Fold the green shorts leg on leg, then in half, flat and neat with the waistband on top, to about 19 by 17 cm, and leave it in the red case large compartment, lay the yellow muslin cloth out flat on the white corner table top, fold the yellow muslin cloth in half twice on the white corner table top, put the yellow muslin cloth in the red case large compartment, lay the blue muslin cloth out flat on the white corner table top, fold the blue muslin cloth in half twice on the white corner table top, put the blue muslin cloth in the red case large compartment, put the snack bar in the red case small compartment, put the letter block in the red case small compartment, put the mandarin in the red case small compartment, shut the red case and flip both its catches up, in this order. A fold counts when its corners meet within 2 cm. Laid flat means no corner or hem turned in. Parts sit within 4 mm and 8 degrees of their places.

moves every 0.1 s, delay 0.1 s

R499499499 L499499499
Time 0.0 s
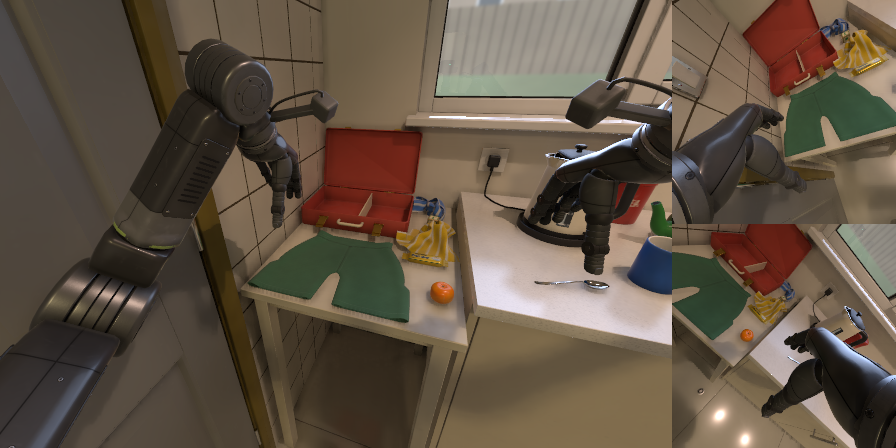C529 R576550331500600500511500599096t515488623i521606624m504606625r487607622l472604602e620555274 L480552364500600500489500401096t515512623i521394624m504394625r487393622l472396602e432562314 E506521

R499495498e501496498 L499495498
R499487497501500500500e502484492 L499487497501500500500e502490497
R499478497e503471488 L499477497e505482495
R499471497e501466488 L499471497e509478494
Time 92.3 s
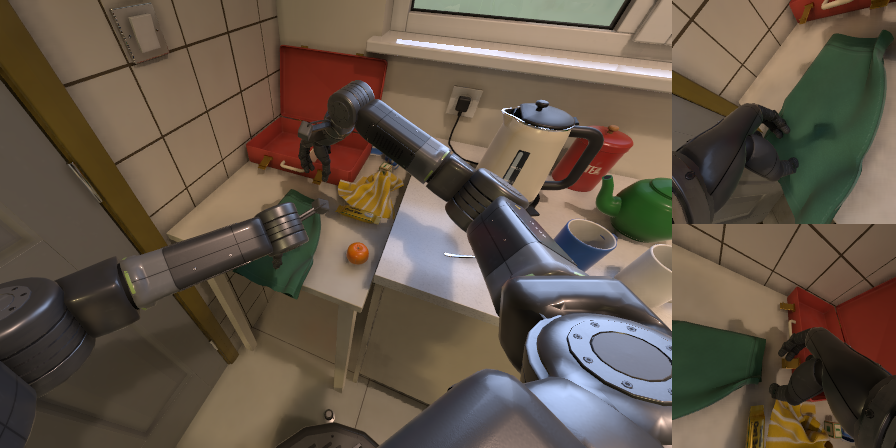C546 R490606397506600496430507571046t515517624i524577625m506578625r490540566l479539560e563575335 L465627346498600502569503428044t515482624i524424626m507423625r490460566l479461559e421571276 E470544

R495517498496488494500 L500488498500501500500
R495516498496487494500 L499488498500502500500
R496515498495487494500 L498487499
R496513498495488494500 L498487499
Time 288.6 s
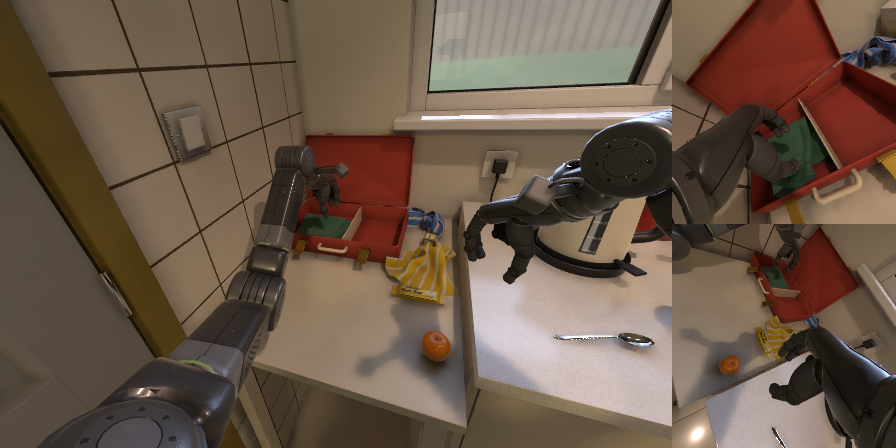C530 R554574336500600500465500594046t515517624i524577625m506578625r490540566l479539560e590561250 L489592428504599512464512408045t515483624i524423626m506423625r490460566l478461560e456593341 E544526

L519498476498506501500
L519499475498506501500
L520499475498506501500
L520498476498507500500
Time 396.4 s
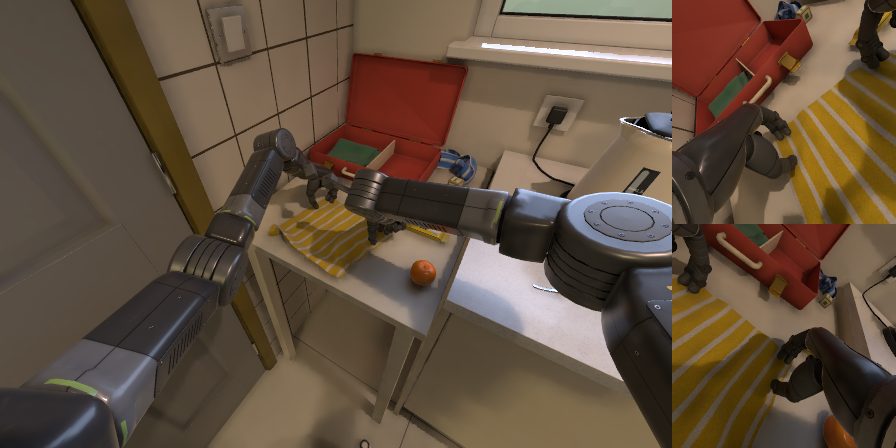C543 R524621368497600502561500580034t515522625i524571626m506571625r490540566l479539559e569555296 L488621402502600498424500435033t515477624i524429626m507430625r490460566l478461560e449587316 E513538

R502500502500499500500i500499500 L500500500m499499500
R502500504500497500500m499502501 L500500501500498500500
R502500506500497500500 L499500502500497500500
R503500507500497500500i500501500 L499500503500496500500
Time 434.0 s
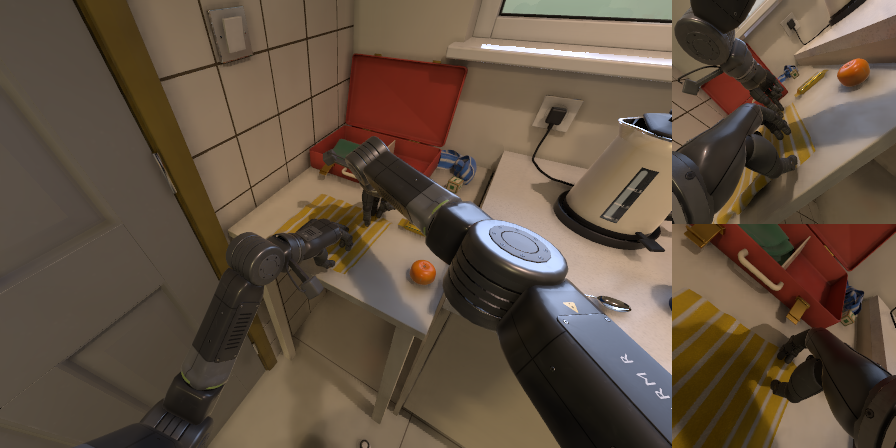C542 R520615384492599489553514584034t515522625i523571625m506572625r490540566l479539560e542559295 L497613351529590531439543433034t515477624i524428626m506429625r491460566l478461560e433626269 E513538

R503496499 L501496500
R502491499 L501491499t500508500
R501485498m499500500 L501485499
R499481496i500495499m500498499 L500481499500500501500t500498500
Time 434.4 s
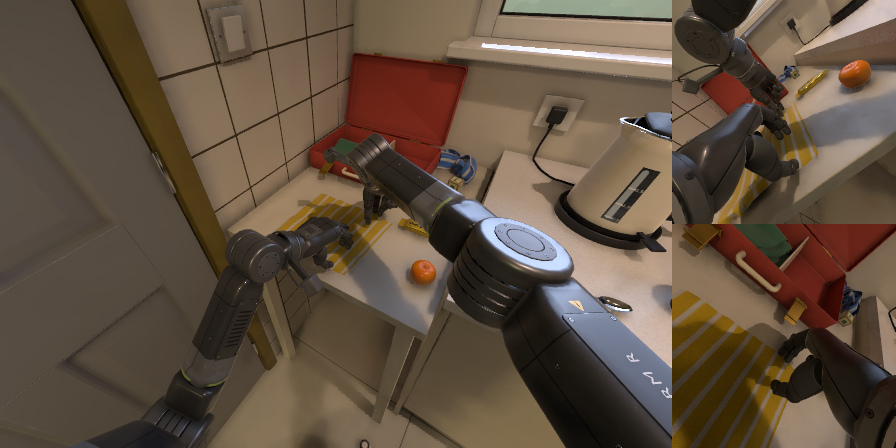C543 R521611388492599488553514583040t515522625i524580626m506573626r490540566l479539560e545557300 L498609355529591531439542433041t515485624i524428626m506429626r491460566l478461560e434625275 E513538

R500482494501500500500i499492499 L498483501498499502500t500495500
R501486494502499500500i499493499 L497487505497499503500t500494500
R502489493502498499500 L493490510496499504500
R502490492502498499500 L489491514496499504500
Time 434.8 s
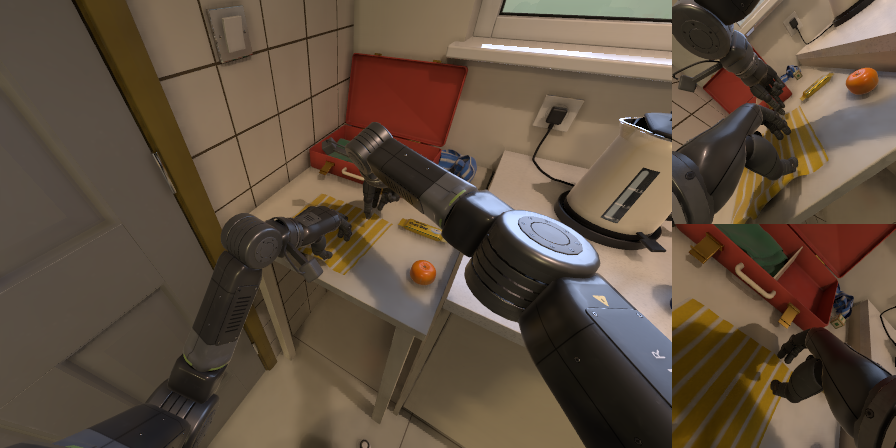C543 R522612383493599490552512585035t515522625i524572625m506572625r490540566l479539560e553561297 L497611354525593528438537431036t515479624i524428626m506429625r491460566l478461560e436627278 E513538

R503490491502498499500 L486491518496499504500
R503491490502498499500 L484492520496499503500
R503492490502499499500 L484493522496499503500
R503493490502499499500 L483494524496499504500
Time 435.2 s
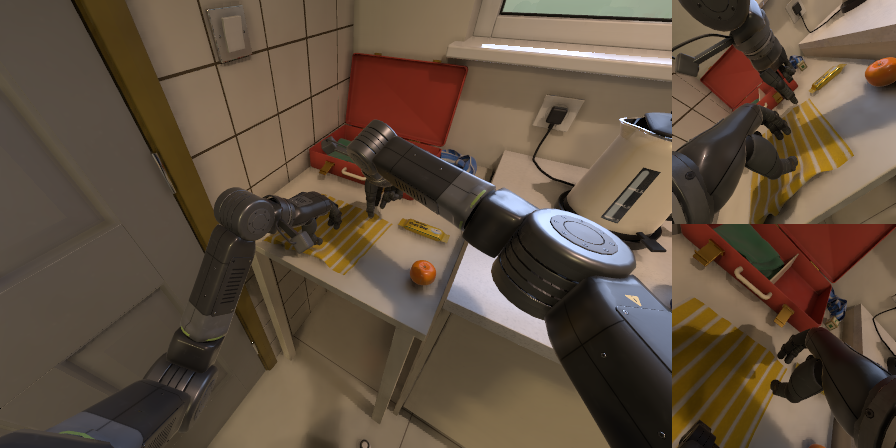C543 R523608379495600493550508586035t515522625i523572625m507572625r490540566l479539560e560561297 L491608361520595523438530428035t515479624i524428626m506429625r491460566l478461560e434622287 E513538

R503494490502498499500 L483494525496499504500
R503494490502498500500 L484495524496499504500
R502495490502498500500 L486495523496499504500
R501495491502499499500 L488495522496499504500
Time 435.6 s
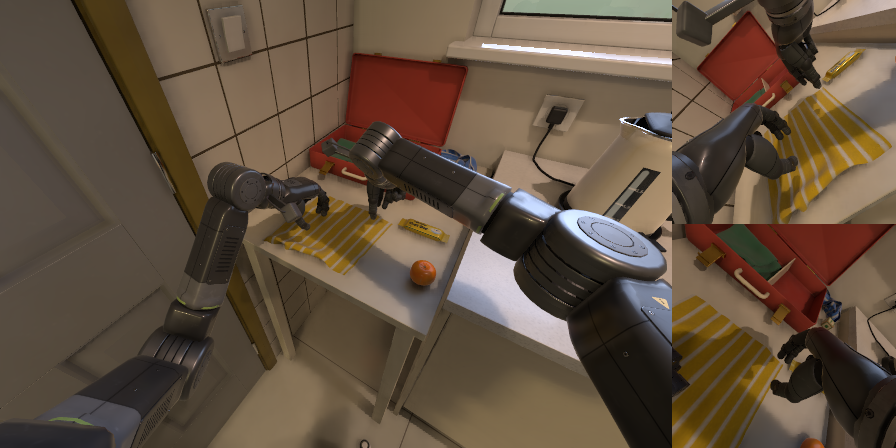C543 R523606376496600497548505588035t515522625i523572625m507572625r490540566l479539560e567561296 L484606371515597517437522425035t515479624i524428626m506429625r491460566l478461560e433615295 E513538

R500495491502499499500 L490495521496499503500
R500495491502499500500e509496499 L492495521496498503500
R500495491503499500500 L493495521495498503500
R500495492 L494495522495498503500
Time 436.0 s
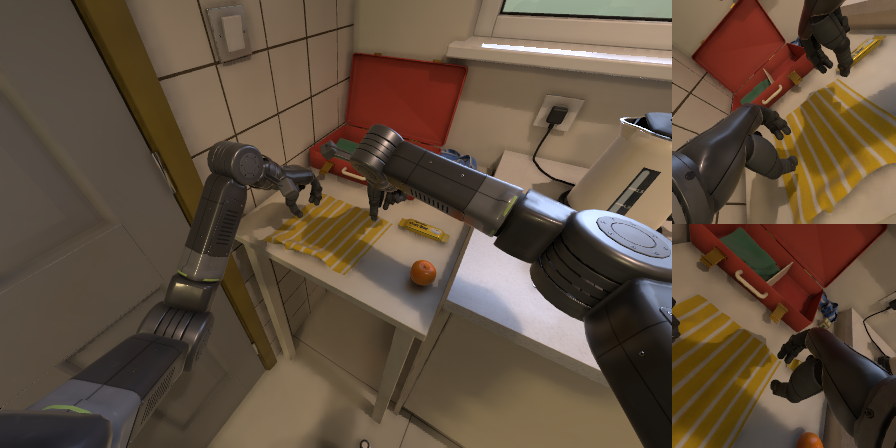C543 R523599376497600500547501588035t515522625i523572625m507572625r490540566l479539560e570555299 L479599384510599510438514423035t515479624i524428626m506429625r491460566l478461560e433602306 E513538

R499496492502498499500 L495495523496499502500
R499496491502498499500 L496496523496499502500
R499497491502499500500 L496497522496498503500
R500497492502500500500 L497497520496498503500
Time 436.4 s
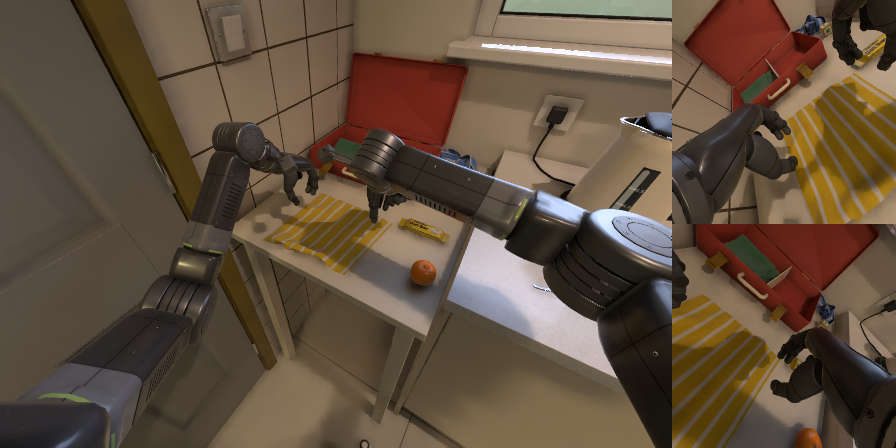C543 R522598373498600503546498589035t515522625i523572625m507572625r490540566l479539560e573554298 L477598394507600503439507421035t515479624i524428626m506429625r491460566l478461560e435593313 E513538

R499498494501499500500 L498497516497499502500
R499498495501499500500 L499497511
L500498505
hold
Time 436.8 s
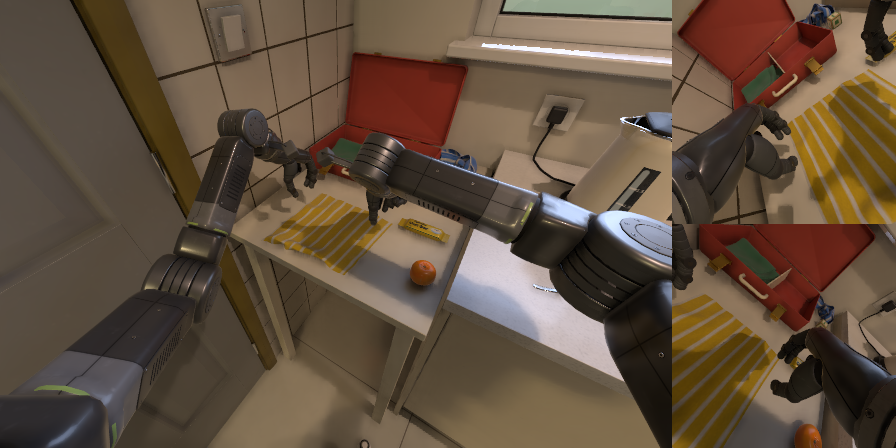C543 R521598372498600504545497589035t515522625i523572625m507572625r490540566l479539560e574555297 L476598399505600500439503421035t515479624i524428626m506429625r491460566l478461560e437587316 E513538

L501498499
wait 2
R499499497 L500499497
R495500495501500499500 L499500494
R490502492502499499500 L496501489501500499500
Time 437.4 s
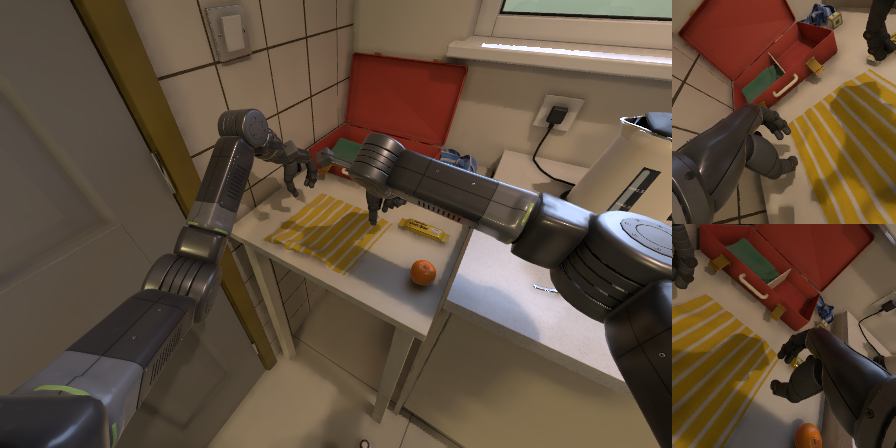C543 R521598371498600505545497589035t515522625i523572625m507572625r490540566l479539560e573555298 L476598398505600501439504421035t515479624i524428626m506429626r491460566l478461560e436588316 E513538

R486504489503499499500 L494504486502500499500
R485506488503499499500 L493506484502500498500
R486508488503499499500 L494507484502500498500
R487509489502499498500 L495508486503501498500
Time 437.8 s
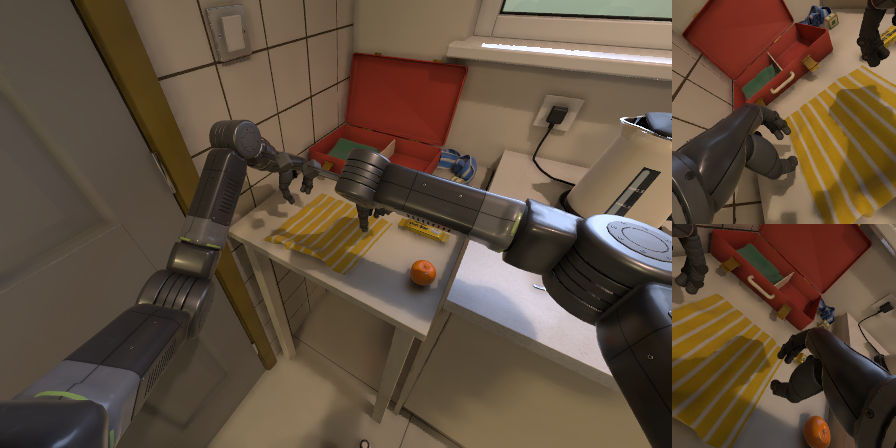C543 R515600368500600509543492590035t515522625i523572625m507572625r490540566l479539560e572557298 L473600393507600504439507421035t515479624i524428626m506429625r491460566l478461560e432595311 E513538

R489510490503499498500 L496509487
R490511490503499499500 L495511488502501498500
R492512490503499499500 L495511490502500498500
R494512491502499499500 L496512491502500498500
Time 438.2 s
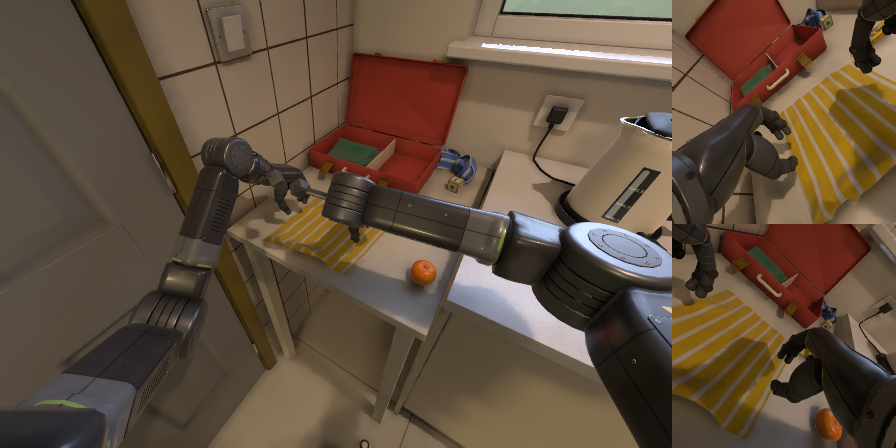C543 R511605364502599512542488590035t515522625i523572625m507572625r490540566l479539560e570560298 L471605389510599507439512422035t515479624i524428626m506429625r491460566l478461560e429601306 E513538

R496513493502499499500e498505500 L497512492502500499500e499512488
R497512494 L498512493
R498510496 L500510495
R500506497 L500506497
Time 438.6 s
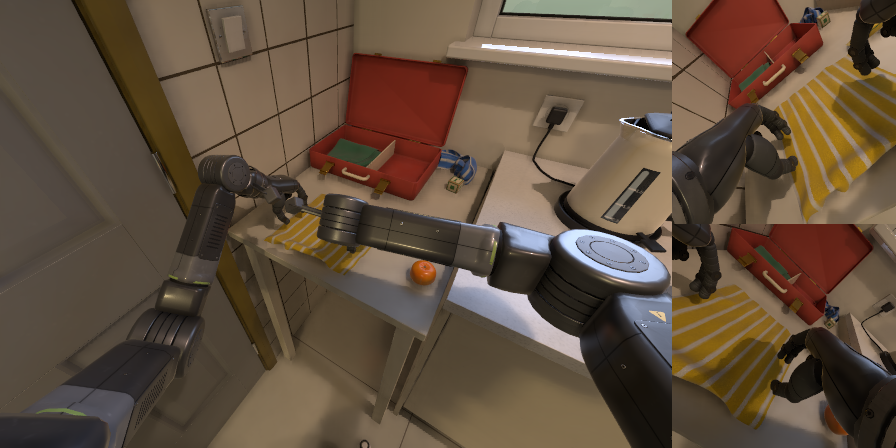C543 R510617358503599514541486590035t515522625i523572625m507572625r490540566l479539560e570568295 L471617382511599509439514422035t515479624i524428626m506429626r491460566l478461560e429611297 E513538

hold
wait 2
R500499499 L500499499
R500500499 L500500499
R500501499 L501501499
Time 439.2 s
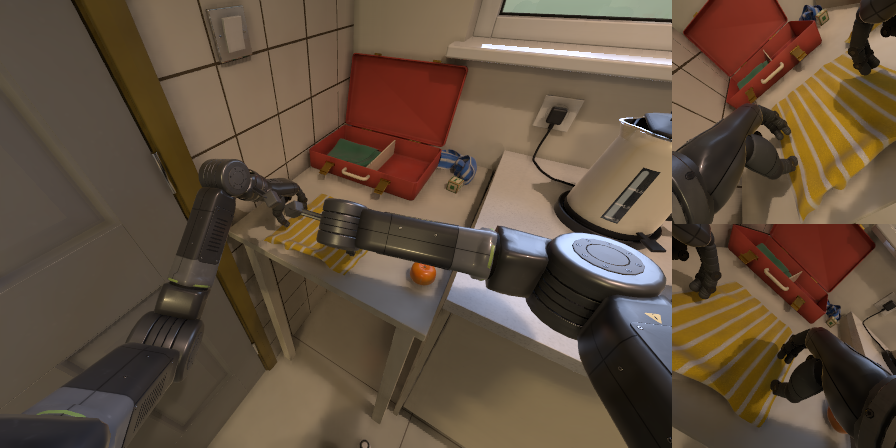C543 R509617358503599514541486590035t515522625i523572625m507572625r490540566l479539560e570569295 L470617382511599509439514422035t515479624i524428626m506429625r491460566l478461560e429612297 E513538

R501502499 L501502499
R501503499 L501503499500501500500
R501503499 L500503499
R501503499 L500503499
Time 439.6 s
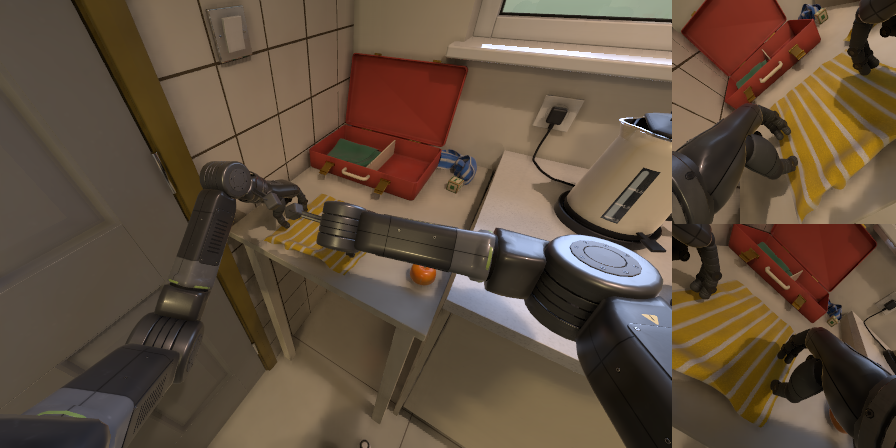C543 R510619358503599514541486590035t515522625i523572625m507572625r490540566l479539560e570569294 L470619382511599509439514422035t515479624i524428626m506429626r491460566l478461560e429612297 E513538

R501503498 L500503499
R501503498500499500500 L501503499
R500503499 L501502499
R500502499 L501502499
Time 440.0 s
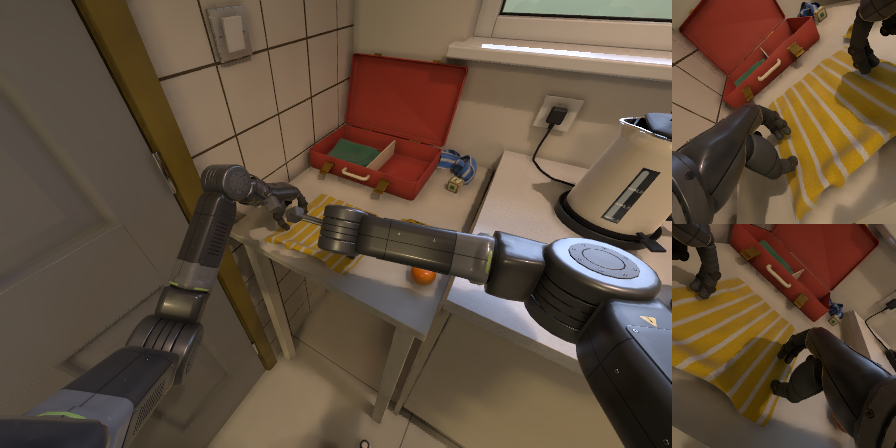C543 R510620358502599514540486591035t515522624i523572625m507572625r490540566l479539560e570570294 L470620382511599509439514422035t515479624i524428626m506429625r491460566l478461560e429613296 E513538

R501499499 L501499499
hold
hold
hold
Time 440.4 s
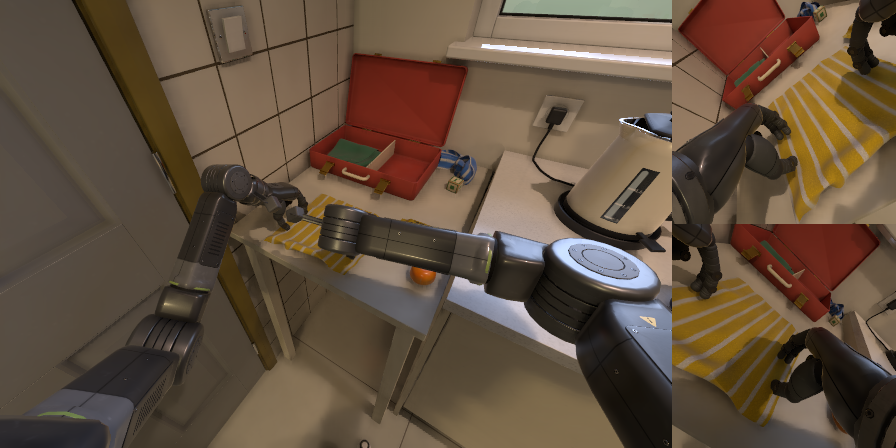C543 R510620359503599514540486591035t515522624i523572625m507572625r490540566l479539560e570570294 L470620383511599508439513422035t515478624i524428626m506429625r491460566l478461560e429613296 E513538

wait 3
R500499498t501500500 L500499498
R499500496 L499499496
R497500494 L498500494
R496500492 L497500492
R495500491t500499500 L496500491
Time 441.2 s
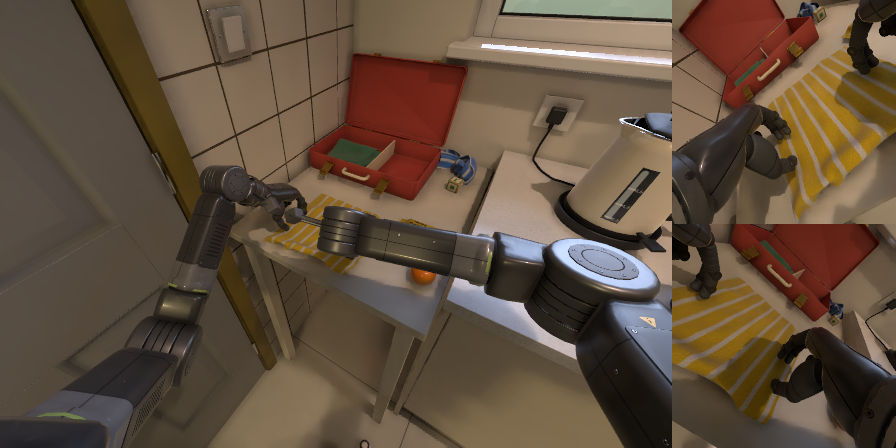C543 R509620357502599514540486591033t515524624i523572625m507572625r490540566l479539560e570571294 L470620381511599509439514422034t515477624i524428626m506429625r491460566l478461560e428614295 E513538

R495501490t500498500 L495501491
R495501490 L495501491t500502501
R495501490 L495501490t500503501
R495501490t499496501 L495501490t500505501
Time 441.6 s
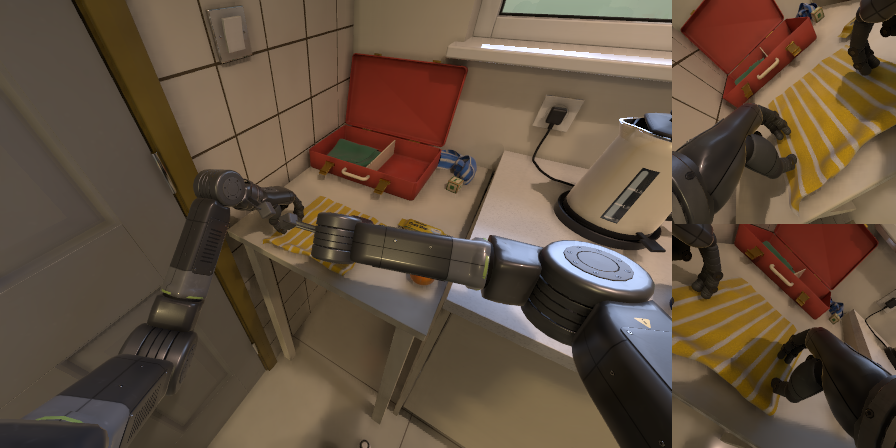C543 R507620354502599514540486591032t516525624i523572625m507572625r490540566l479539560e569571294 L468620378511599509439514422031t515475624i524428626m506429625r491460566l478461560e426615293 E513538

R495501490t499495501 L495501490t500506501
R495501490t499494501 L495502491t500507501
R495502490t499493501 L495502490t500508501
R494502490 L495502490
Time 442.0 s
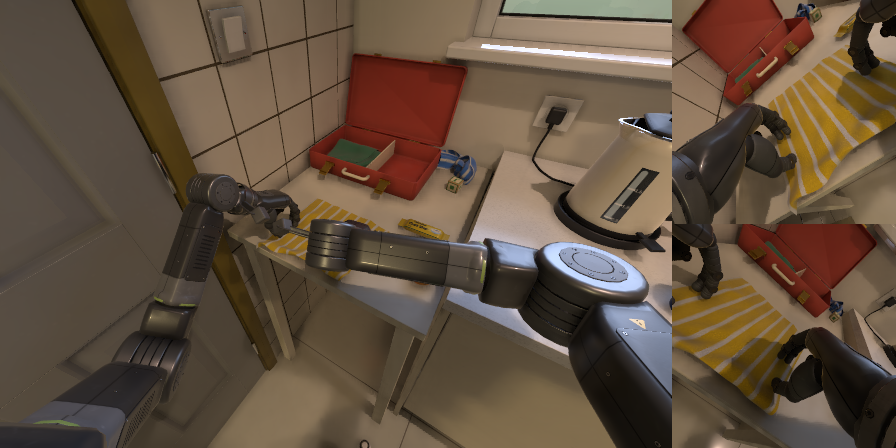C542 R503615349502599514540486590032t515525624i523572625m507572625r490540566l479539560e566567293 L464615374511599509439514422031t515475624i524428626m506429626r491460566l478461560e422611289 E513538

R494501490t500492501 L495502490t500509501
R494502490 L494502490t500509501
R495502490t500492501 L494502490t500509501
R495502490t500492501 L495502491t500509501
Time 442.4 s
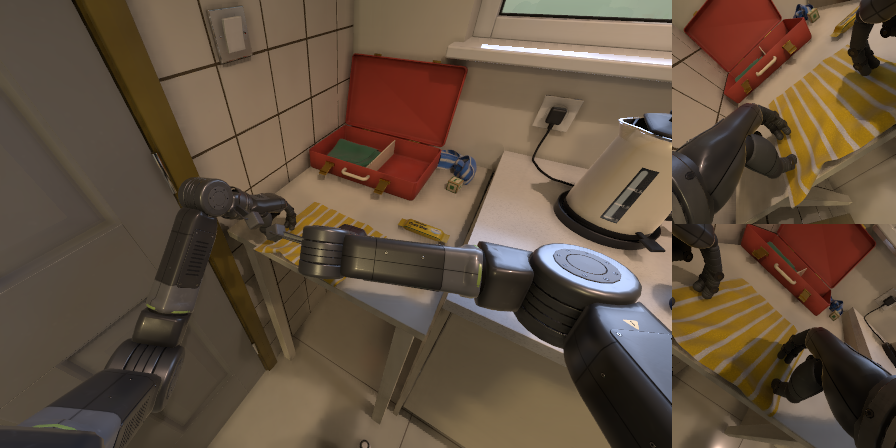C542 R500615346502599514540486590033t515524624i523572625m507572625r490540566l479539560e565567293 L461615371511599509439514422033t515477624i524428626m506429625r491460566l478461560e419612287 E513538

R495502490 L496502491t500509501
R496502492 L497502492
R497502494t501492502 L497502494
R498501496 L498502496
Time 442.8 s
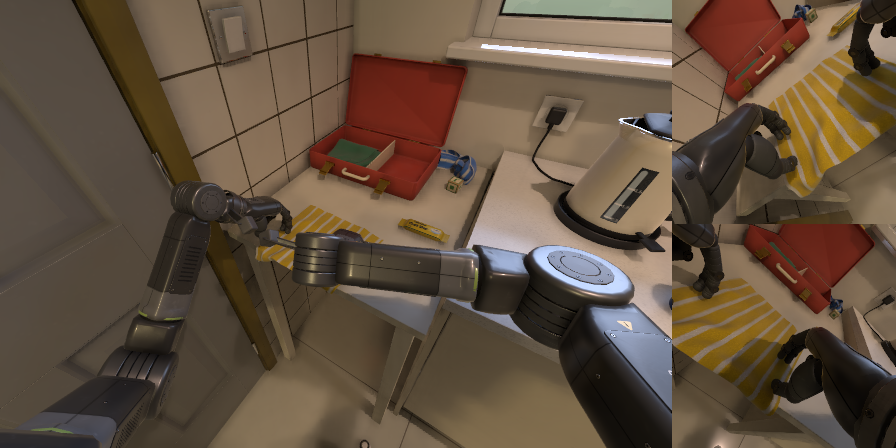C542 R498615343502599514540486590034t514523624i523572625m507572625r490540566l479539560e564568294 L460615368511599509439514422035t515478624i524428626m506429625r491460566l478461560e418613285 E513538

R499501497t501492501 L499501497
Rt501492501
R500501498
hold
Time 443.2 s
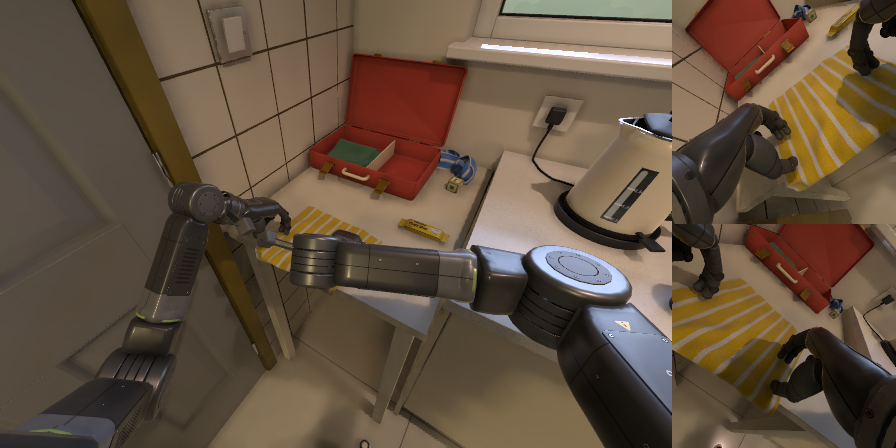C542 R498615343502599514540486591035t515522625i523572625m507572625r490540566l479539560e564568294 L459615367511599509439514422036t515479625i524428626m506429625r491460566l478461560e417613285 E513538

hold
hold
Rt500495500
hold
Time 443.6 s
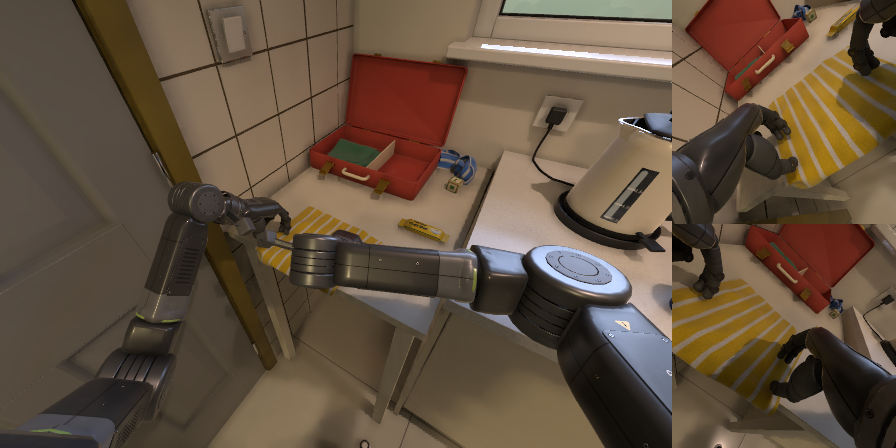C542 R498614343502599514540486591036t515521625i523572625m507572625r490540566l479539560e564568294 L459614367511599509439514422036t515480625i524428626m506429625r491460566l478461560e417613285 E513538

Lt501505500
Rt500496500
hold
Rt500497500 Lt501504501
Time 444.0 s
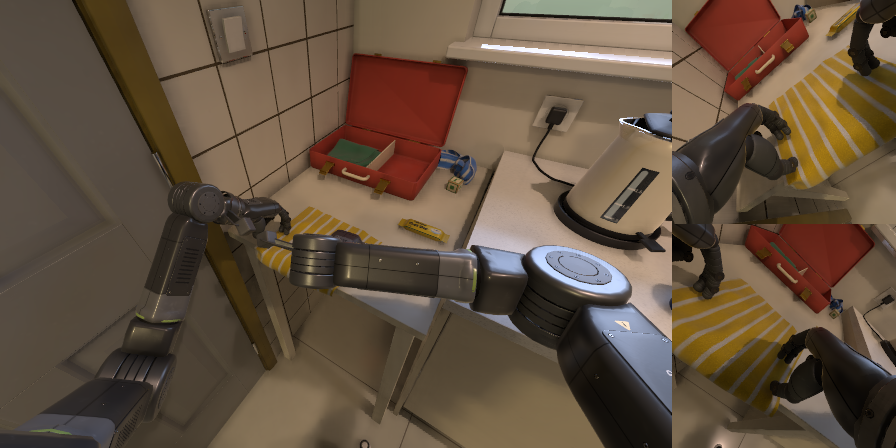C542 R498615342502599514540486591036t515521624i523572625m507572625r490540566l479539560e564568293 L459615367511599509439514422036t515480624i524428626m506429626r491460566l478461560e417613285 E513538

hold
R501499499 L500500499t500503501
R501495499t500498501 L501496499t500503500
R501490499 L501491500
R502484500t500501500 L501484500t500501500
R502483501t500503499 L502482501t500497500
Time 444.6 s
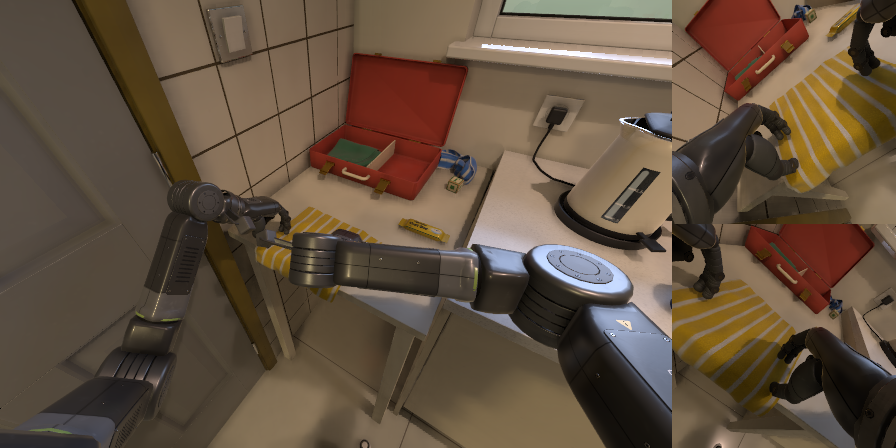C543 R500618343503599514540486591038t515519625i523572625m507572625r490540566l479539560e566572295 L461618368511599508439513422039t515482625i524428626m506429625r491460566l478461560e420617287 E513538

R503488503499501501500 L503487502t500496500
R504494504498502501500t500502500 L504493504499500501500
R507497506498502501500 L506497507498501502500
R508498507498502501500 L508497510497501502500
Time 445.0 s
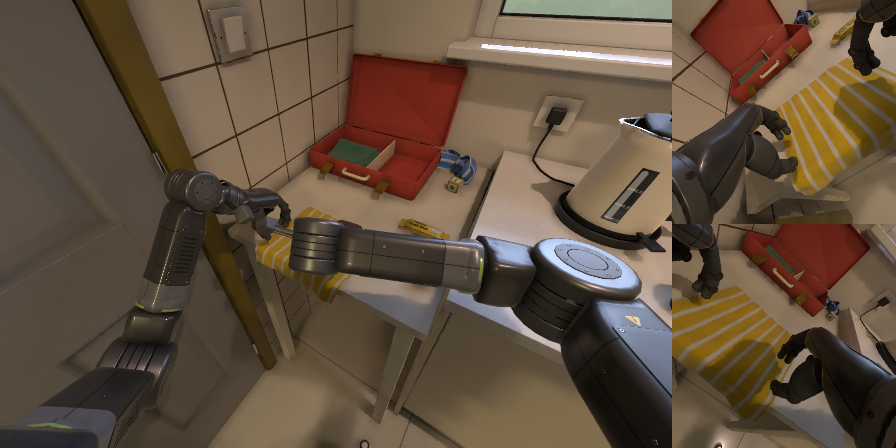C543 R501614345502599512541488590035t515522624i523572625m507572625r490540566l479539560e567571295 L462614370510599508439512422035t515479625i524428626m506429626r491460566l478461560e421615291 E513538

R510498509497502502500 L509498512497500502500
R511498510497502502500 L510498513498500502500
R513498512497502501500 L511498515498500502500
R515498513498502501500 L514497518498501502500
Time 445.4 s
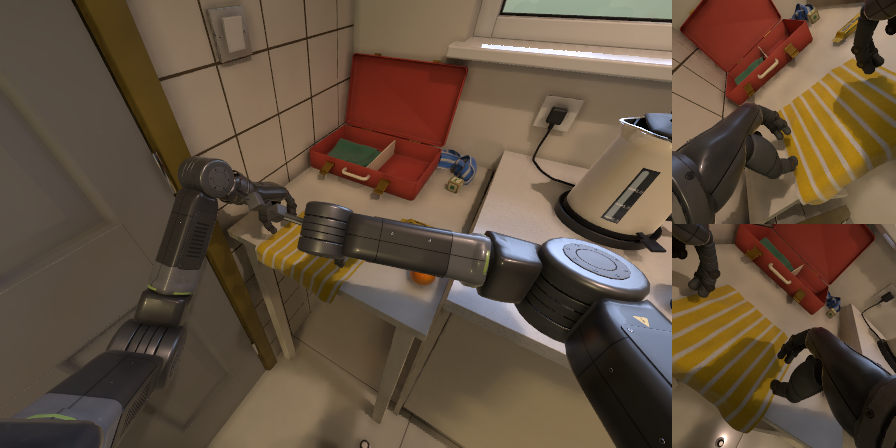C543 R505614349500600508544493589035t515522625i523572625m507572625r490540566l479539560e569570295 L466614375507600504438507422035t515479625i524428626m506429625r491460566l478461560e425611297 E513538

R516498515498502502500e506495500 L515497521498500502500
R518498517498502502500 L516498522498500502500
R518498517497502501500 L516499522498500502500
R517499515498502501500 L515498521
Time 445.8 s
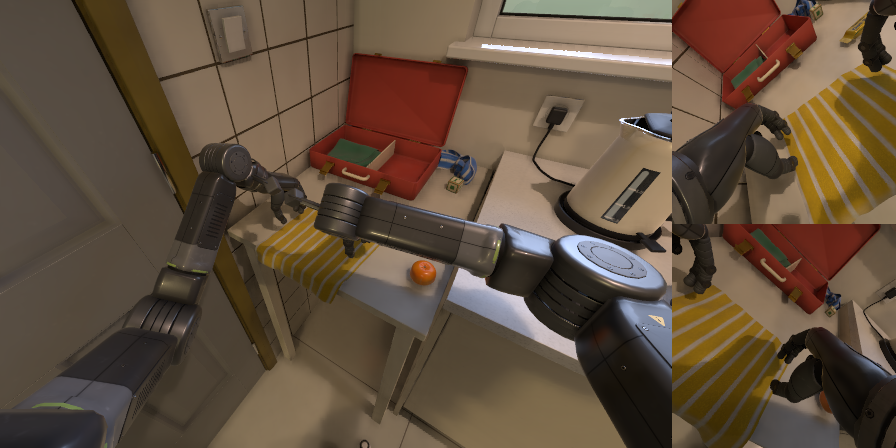C543 R512613356498600504547498588035t515522625i523572625m507572625r490540566l479539560e571569294 L472614385504600499437502422035t515479625i524428626m506429626r491460566l478461560e431604304 E513538

R514499513499502501500 L513498518499500501500
R511499509499501501500 L510498513
R506499504 L506498507
hold
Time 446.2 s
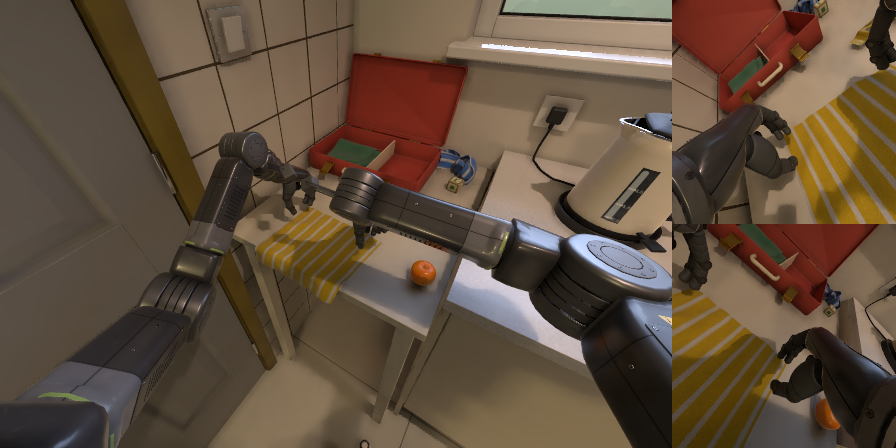C543 R516613360497600502548500587035t515522625i523572625m507572625r490540566l479539560e572569294 L476613390503600498437500422035t515479625i524428626m506429626r491460566l478461560e435599308 E513538

hold
L500499498
R501500499500501500500 L500501498
R501502499 L500503498500501501500
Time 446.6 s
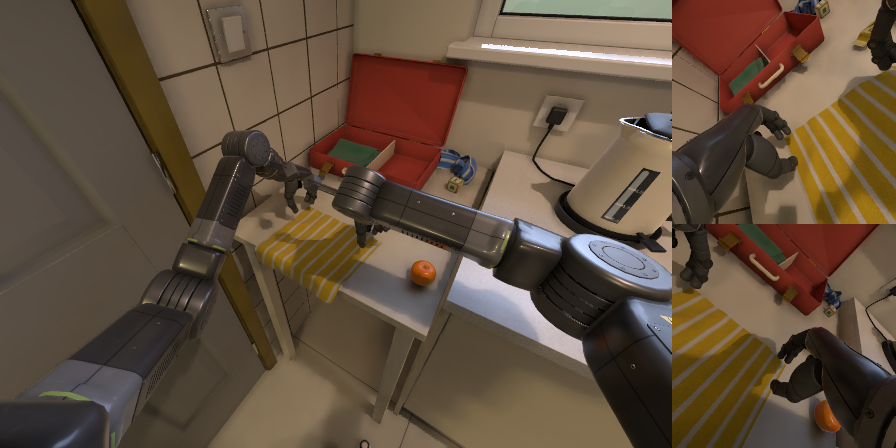C543 R516613360497600502549500587035t515522625i523572625m507572625r490540566l479539560e572569294 L476613391503600498437501422035t515479625i524428626m506429626r491460566l478461560e435599308 E513538

R500505498500501500500 L500505498
R499508497500501500500 L501507498
R499508497500502500500 L501508498500501500500
R500508497 L501508498
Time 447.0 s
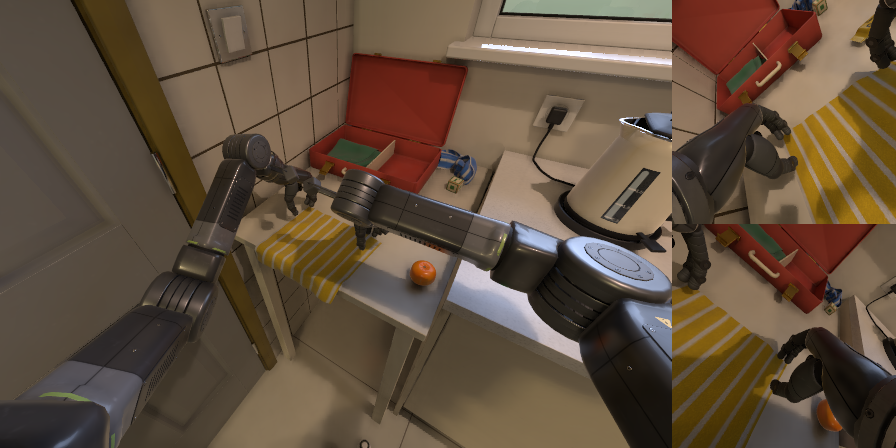C543 R516616360497600502550500587035t515522625i523572625m507572625r490540566l479539560e571570294 L476616390503600498436500423035t515479625i524428626m506429626r491460566l478461560e435601307 E513538

R500506498500502500500 L501506498
R501504498 L501504498
hold
hold
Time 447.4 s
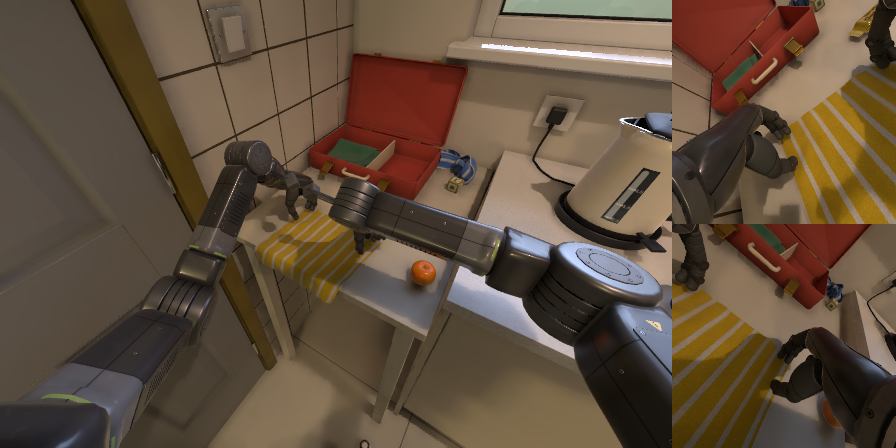C543 R516619360497600502552500585035t515522625i523572625m507572625r490540566l479539560e571572294 L476619390503600498436500423035t515479625i524428626m506429626r491460566l478461560e435602307 E513538

R500499499
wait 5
R501500499 L500500499
R501501499501500501500 L501501499
R501502499 L501501499
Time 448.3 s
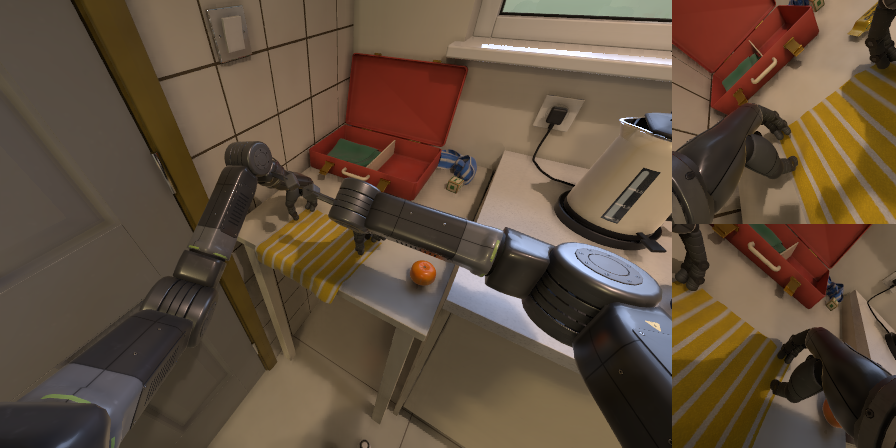C543 R516619360497600502552500585035t515522625i523572625m507572625r490540566l479539560e571572294 L476619390503600498436500423035t515479625i524428626m506429625r491460566l478461560e435602307 E513538

R501502498 L501501498
R501502498 L501501498
L500502499
R501501499
